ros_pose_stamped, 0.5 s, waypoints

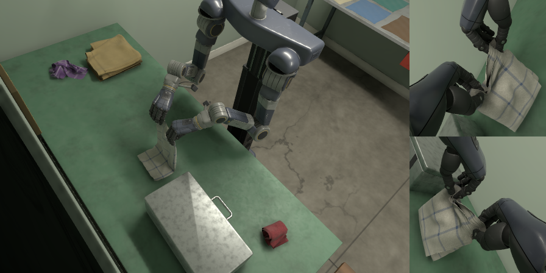R 482 -39 1006, 38 5 -92, 72 61 33, 0, tips 14 49 121, 20 58 126, 4 53 123, -13 50 122, -28 53 109. L 489 70 993, 38 -4 -92, -72 61 -32, 0, tips 17 -47 121, 20 -58 126, 4 -55 125, -13 -50 122, -28 -53 109. Base. Camera 936 664 2041, -43 -40 -80, -77 63 10
right_pose: {position: {x: 0.4822, y: -0.0392, z: 1.0058}, orientation: {x: 0.429, y: 0.882, z: 0.106, w: 0.162}}
right_gripper: {position: 0.0000}
right_thumb: {thumb_x: 0.0143, thumb_y: 0.0488, thumb_z: 0.1208}
right_index: {index_x: 0.0203, index_y: 0.0584, index_z: 0.1261}
right_middle: {middle_x: 0.0038, middle_y: 0.0532, middle_z: 0.1230}
right_ring: {ring_x: -0.0126, ring_y: 0.0503, ring_z: 0.1216}
right_little: {little_x: -0.0277, little_y: 0.0531, little_z: 0.1092}
left_pose: {position: {x: 0.4892, y: 0.0698, z: 0.9933}, orientation: {x: -0.429, y: 0.882, z: -0.103, w: 0.165}}
left_gripper: {position: 0.0000}
left_thumb: {thumb_x: 0.0167, thumb_y: -0.0467, thumb_z: 0.1209}
left_index: {index_x: 0.0201, index_y: -0.0579, index_z: 0.1257}
left_middle: {middle_x: 0.0041, middle_y: -0.0546, middle_z: 0.1246}
left_ring: {ring_x: -0.0128, ring_y: -0.0503, ring_z: 0.1219}
left_little: {little_x: -0.0280, little_y: -0.0530, little_z: 0.1090}
base: {forward: 0.0000, left: 0.0000, turn_left: 0.000}

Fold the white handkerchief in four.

right_pose: {position: {x: 0.4506, y: -0.0396, z: 0.9778}, orientation: {x: 0.426, y: 0.878, z: 0.115, w: 0.187}}
right_thumb: {thumb_x: 0.0188, thumb_y: 0.0671, thumb_z: 0.1111}
right_index: {index_x: 0.0196, index_y: 0.0395, index_z: 0.1182}
right_middle: {middle_x: 0.0044, middle_y: 0.0492, middle_z: 0.1212}
right_ring: {ring_x: -0.0126, ring_y: 0.0502, ring_z: 0.1217}
right_little: {little_x: -0.0275, little_y: 0.0538, little_z: 0.1092}
left_pose: {position: {x: 0.4590, y: 0.0708, z: 0.9657}, orientation: {x: -0.426, y: 0.878, z: -0.114, w: 0.186}}
left_gripper: {position: 0.0005}
left_thumb: {thumb_x: 0.0183, thumb_y: -0.0645, thumb_z: 0.1120}
left_index: {index_x: 0.0204, index_y: -0.0413, index_z: 0.1187}
left_middle: {middle_x: 0.0049, middle_y: -0.0484, middle_z: 0.1219}
left_ring: {ring_x: -0.0128, ring_y: -0.0502, ring_z: 0.1219}
left_little: {little_x: -0.0271, little_y: -0.0533, little_z: 0.1090}
base: {forward: 0.0001, left: 0.0001, turn_left: 0.000}
